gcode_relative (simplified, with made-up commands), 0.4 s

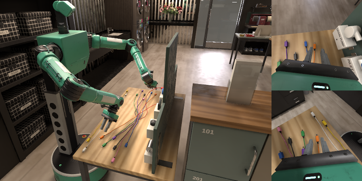R 462 -290 882, -26 -59 -76, -92 39 1, 28. L 668 353 916, 22 62 -76, 94 -33 0, 28. Base. Camera 955 -1148 1649, -27 85 -45, 96 29 -1

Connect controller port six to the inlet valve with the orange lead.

T2 G91 G1 X1.5 Y15.0 Z-30.5 A-0.5 B0.0 C6.1 S27.8
